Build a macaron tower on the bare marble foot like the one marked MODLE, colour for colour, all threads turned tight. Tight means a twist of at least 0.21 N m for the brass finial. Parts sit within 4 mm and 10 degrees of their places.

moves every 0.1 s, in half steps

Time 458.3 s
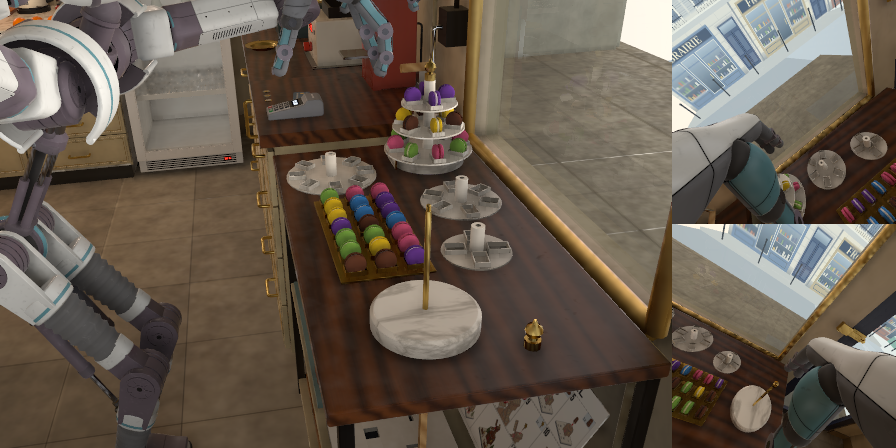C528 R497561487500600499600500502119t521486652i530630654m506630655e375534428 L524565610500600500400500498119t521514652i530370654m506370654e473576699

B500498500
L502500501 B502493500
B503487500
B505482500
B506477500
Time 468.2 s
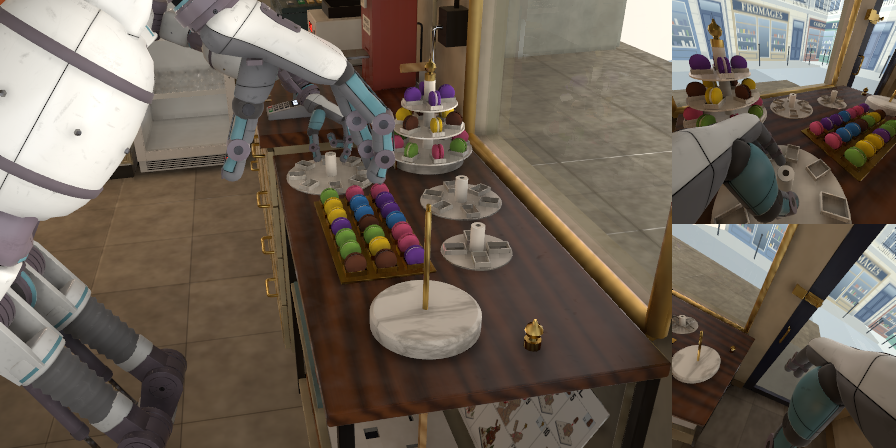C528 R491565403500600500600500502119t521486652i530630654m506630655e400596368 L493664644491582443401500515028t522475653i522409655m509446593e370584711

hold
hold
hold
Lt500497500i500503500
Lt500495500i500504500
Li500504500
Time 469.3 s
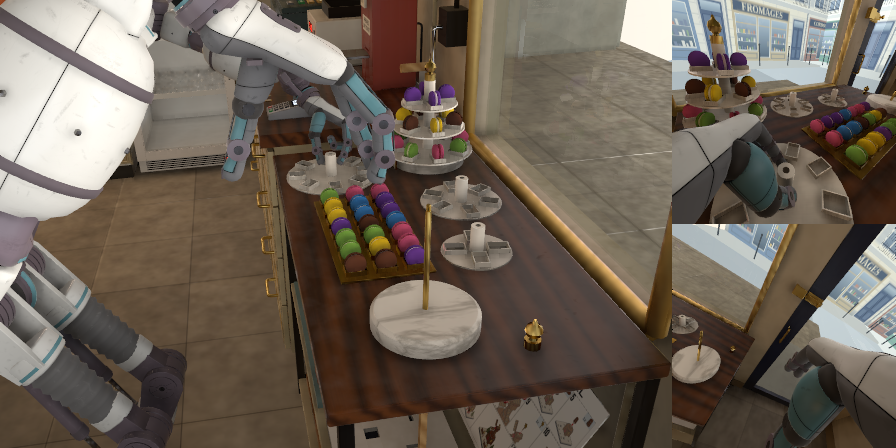C528 R491565403500600500600500502119t521486652i530630654m506630655e400596368 L493665644491582443401500515015t521467653i523418655m509446593e370584711

Lt500496500i500504500
Lt500496500i501504500
Lt500496500i501504500
Lt500497499i500504499m500500499
Lt501489497i501511497m500500497
Lt502482494i503518494m500501496
L501488498t502480494i503519494m500500496
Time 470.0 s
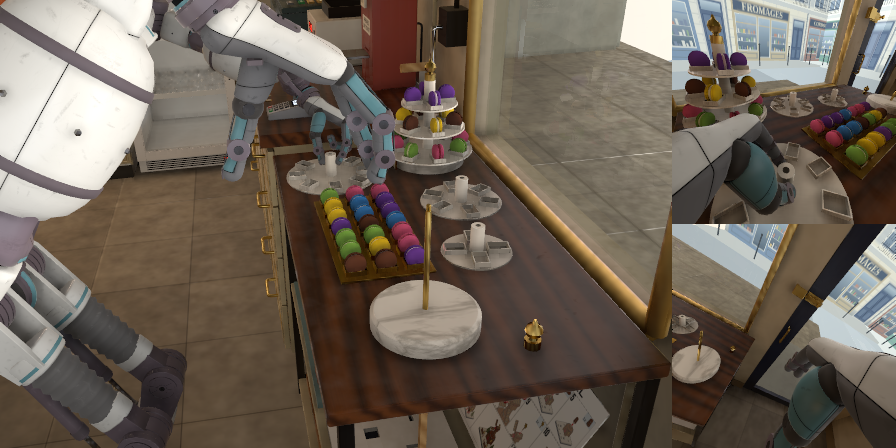C528 R491565403500600500600500502119t521486652i530630654m506630655e400596368 L493665644491582443401500515008t522463653i523422655m509446590e370584711

L502466494t502480494i503520493m500500496
L505444482m500500496
L508432462m500500496
L513428437m500500496
L521430416
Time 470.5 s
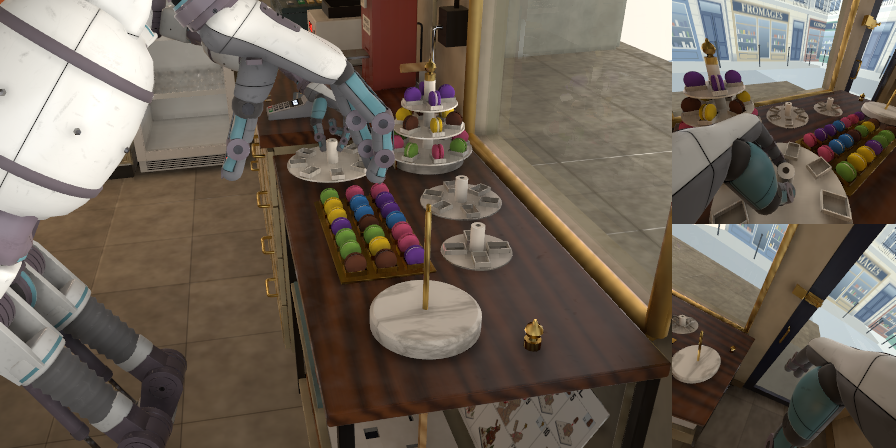C528 R491564404500600500600500502119t521486652i530630654m506630655e400596368 L495652637492582444401500515008t521462653i523422654m509446584e371583711

L525434400499500502500m500500496
L527436390
L529438385
L528440382500498500500m500499498
L528444380
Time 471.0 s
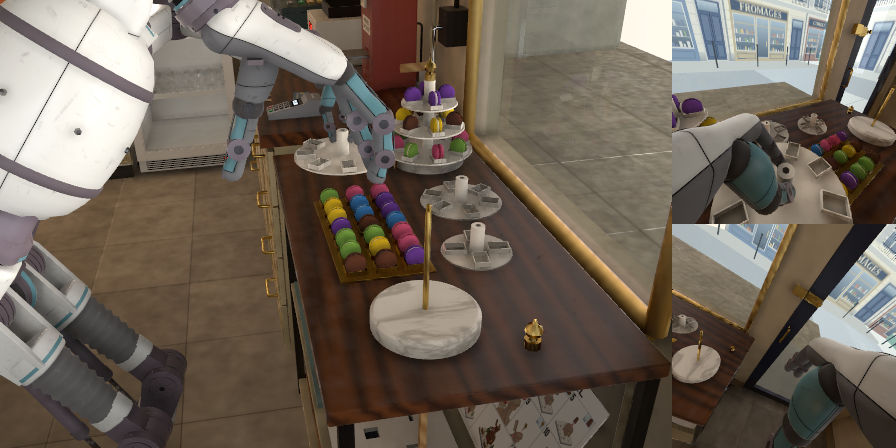C528 R491565404500600500600500502119t521486652i530630654m506630655e400596368 L502638613491582444401499515008t521462653i523422654m509446580e388585712

L528446380e610508486
L529446378e619498479
L531446379e625494470
L529448378
L529450378
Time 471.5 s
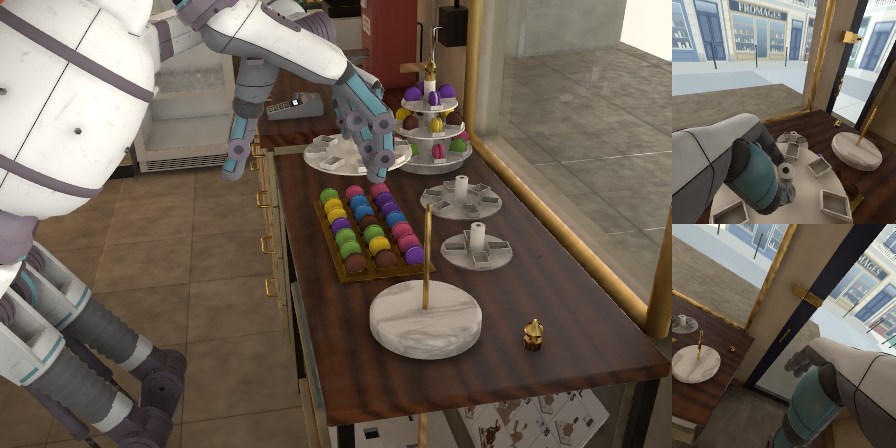C528 R491564403500600500600500502119t521486652i530630654m506630655e400596368 L510623579491582444401499514009t521462653i523422654m509445579e419586706

L529452378500498500500
L529452378e629484436
L530454377e626478426
L530458377e620476419
L530458375499498497500e615476411
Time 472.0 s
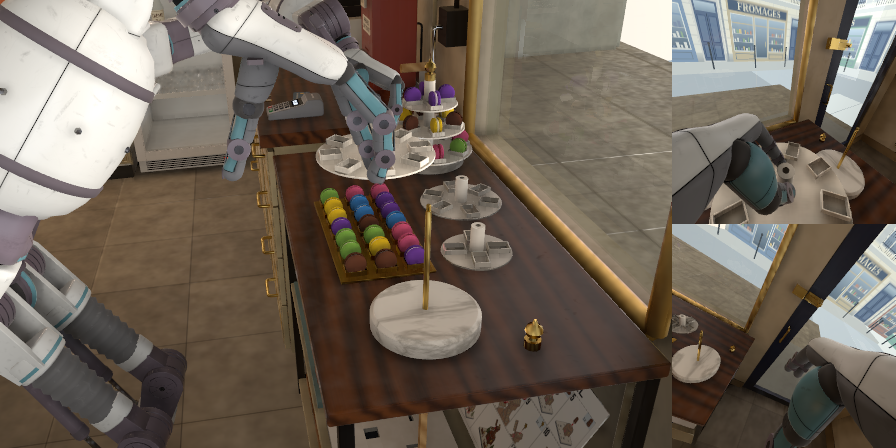C528 R491564403500600500600500502119t521486652i530630654m506630655e400596368 L518611548491582444401499513009t521462653i523422654m509445579e452582688

L530462375
L529464374
L530466375e595478391
L530470375e586474387
L530476375e577478386
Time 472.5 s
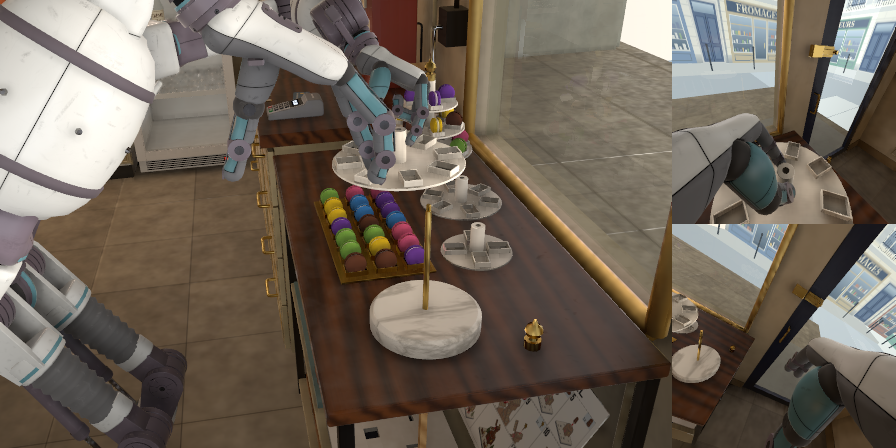C528 R491565404500600500600500502119t521486652i530630654m506630655e400596368 L527603516492582443401499513009t521462653i523422654m509445579e478576662

L528482380501498498500t504480494i503519494m500499500e567480384
L527492390e556486393
L524496404e542494411
L519508422e533504425
R499500502 L516508440498498499500e523506445
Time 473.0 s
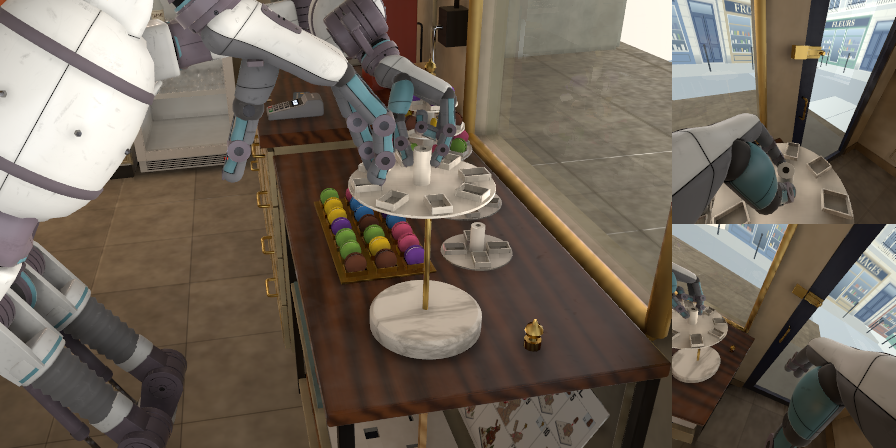C528 R491565403500600500600500502119t521486652i530630654m506630655e400596368 L533601489492582444401499512009t522462653i523422654m509444579e492573636

L513510456e516504459
L507510471
hold
hold
hold
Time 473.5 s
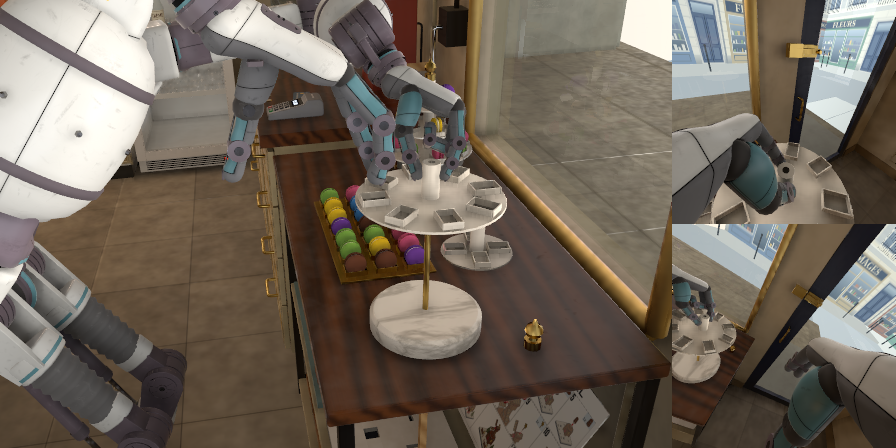C528 R491565403500600500600500502119t521486652i530630654m506630655e400597368 L535603482493582443401499511009t522462653i523422654m509444579e494574629

hold
L500500500
L499504502
L499508502500502500500
L497510503
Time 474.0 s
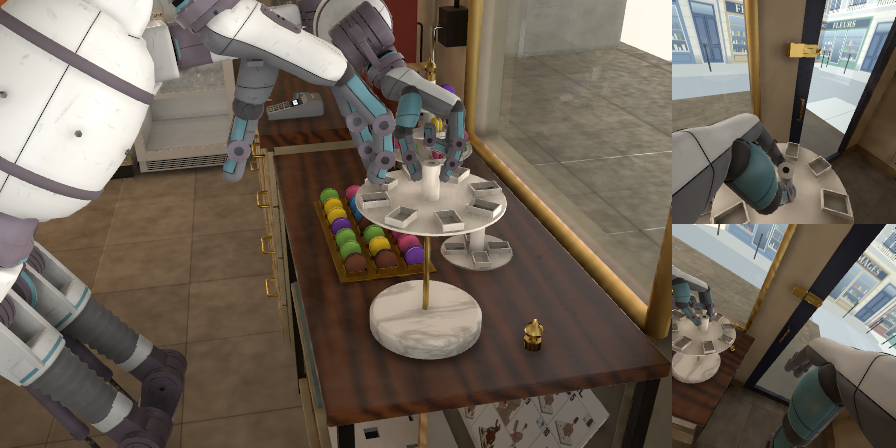C528 R491565403500600500600500502119t521486652i530630654m506630655e400597368 L535604482493582443401500512009t522462653i523422654m509444579e494575630

L497510503
L497510501
L500510500
L500510500
L500510500
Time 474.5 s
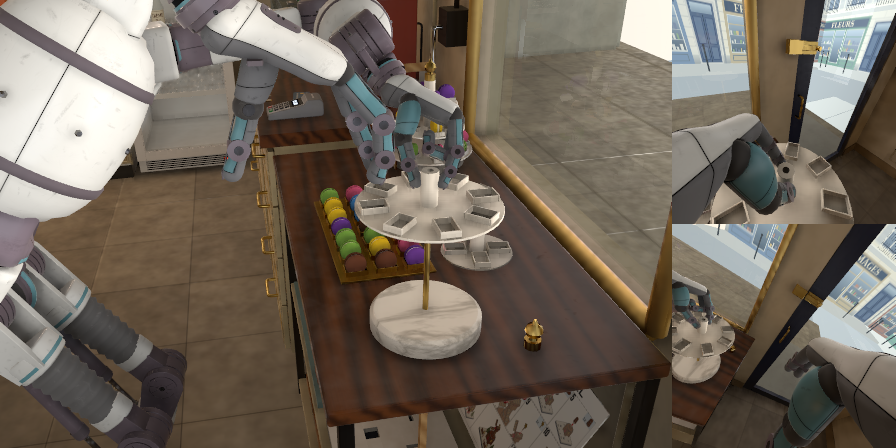C528 R491565403500600500600500502119t521486652i530630654m506630655e400597368 L535607483493582443401500512009t522462653i523422654m509444579e494577630

L499512502
L499512502
L500512500
L500510500
L500510500
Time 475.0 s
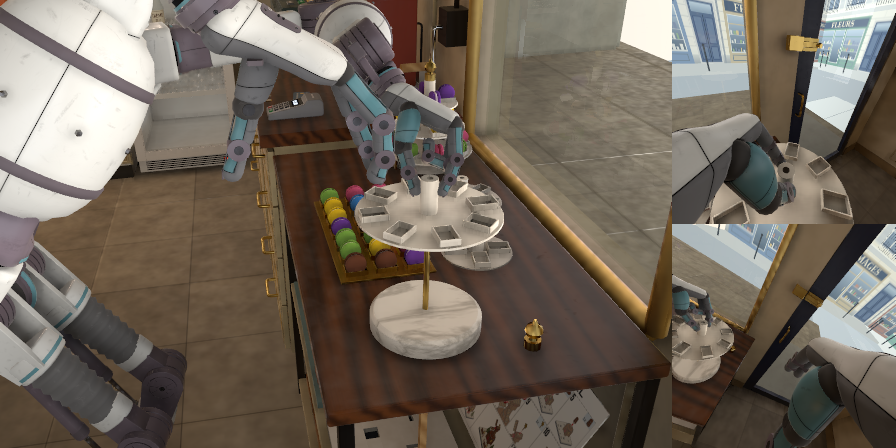C528 R491565404500600500600500502119t521486652i530630654m506630655e400597368 L535611483493582443401499512009t522462653i523422654m509444579e494579630

L500508500e499500502
L500506500e499498502
Le500498500
L499500502
hold
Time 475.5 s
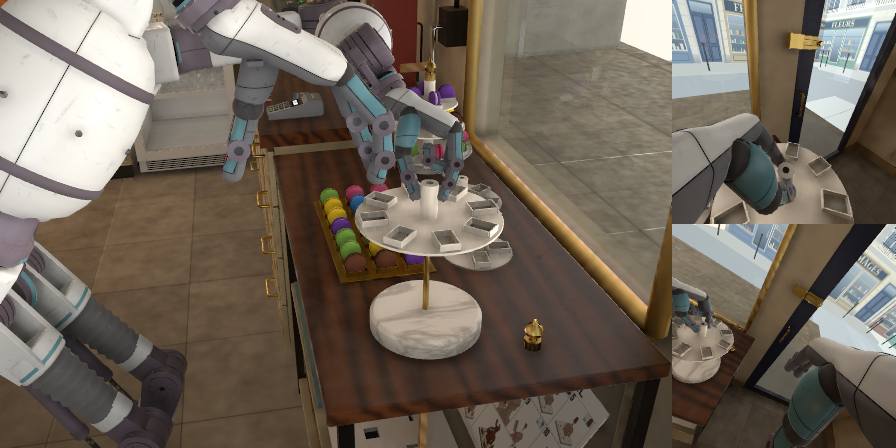C528 R491565403500600500600500502119t521486652i530630654m506630655e400597368 L535612483493582443401499512009t522462653i523422654m509444579e494580631

hold
hold
L500520500
L499542502500502500500
L499562502e499534502
